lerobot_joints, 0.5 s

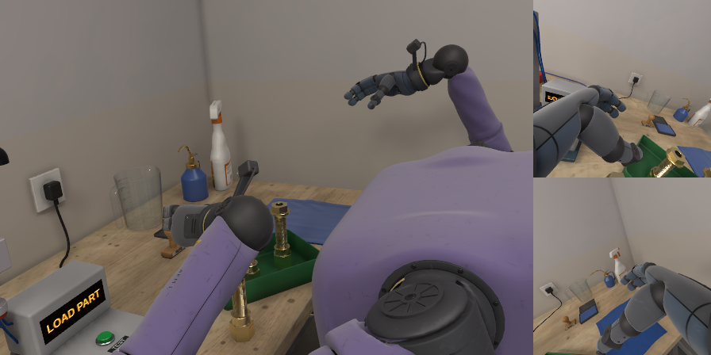R joints -20 68 96 134 93 -91 92, 334 -440 318, 63 57 -53, 67 -74 -1, 83, tips 17 -11 104, 26 92 107, 7 92 107. L joints 78 40 -51 143 39 -83 126, 456 56 217, 27 -83 -49, -96 -30 -3, 60, tips 17 -3 106, 26 -79 107, 7 -79 107. Torso joints 272. Camera 39 660 532, 42 -85 -32, -90 -43 -6
{"right_j1.pos": -20.0, "right_j2.pos": 68.2, "right_j3.pos": 96.0, "right_j4.pos": 134.1, "right_j5.pos": 93.1, "right_j6.pos": -90.7, "right_j7.pos": 91.7, "right_grip.pos": 100, "right_thumb_x.pos": 16.7, "right_thumb_y.pos": -10.8, "right_thumb_z.pos": 104.2, "right_index_x.pos": 26.3, "right_index_y.pos": 91.7, "right_index_z.pos": 106.6, "right_middle_x.pos": 7.2, "right_middle_y.pos": 91.7, "right_middle_z.pos": 106.6, "left_j1.pos": 78.0, "left_j2.pos": 39.5, "left_j3.pos": -51.3, "left_j4.pos": 142.6, "left_j5.pos": 39.4, "left_j6.pos": -82.8, "left_j7.pos": 126.0, "left_grip.pos": 73, "left_thumb_x.pos": 16.9, "left_thumb_y.pos": -2.9, "left_thumb_z.pos": 105.6, "left_index_x.pos": 26.3, "left_index_y.pos": -78.9, "left_index_z.pos": 106.7, "left_middle_x.pos": 7.2, "left_middle_y.pos": -78.9, "left_middle_z.pos": 106.7, "t1.pos": 272.5}

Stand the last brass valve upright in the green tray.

{"right_j1.pos": -20.1, "right_j2.pos": 68.2, "right_j3.pos": 95.9, "right_j4.pos": 134.2, "right_j5.pos": 93.0, "right_j6.pos": -90.6, "right_j7.pos": 91.8, "right_grip.pos": 100, "right_thumb_x.pos": 16.7, "right_thumb_y.pos": -10.8, "right_thumb_z.pos": 104.2, "right_index_x.pos": 26.3, "right_index_y.pos": 91.7, "right_index_z.pos": 106.6, "right_middle_x.pos": 7.2, "right_middle_y.pos": 91.7, "right_middle_z.pos": 106.6, "left_j1.pos": 67.2, "left_j2.pos": 59.9, "left_j3.pos": -44.7, "left_j4.pos": 140.8, "left_j5.pos": 62.9, "left_j6.pos": -52.8, "left_j7.pos": 99.1, "left_grip.pos": 64, "left_thumb_x.pos": 16.9, "left_thumb_y.pos": -5.5, "left_thumb_z.pos": 105.6, "left_index_x.pos": 26.3, "left_index_y.pos": -74.9, "left_index_z.pos": 106.8, "left_middle_x.pos": 7.2, "left_middle_y.pos": -74.9, "left_middle_z.pos": 106.8, "t1.pos": 272.5}
